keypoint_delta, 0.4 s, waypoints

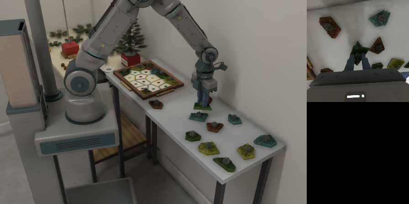R 199 760 1140, 0 100 -1, 50 -1 -86, 21. Camera 1621, 0 55 83, 100 1 0

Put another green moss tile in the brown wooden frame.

R425500628493501486509501512
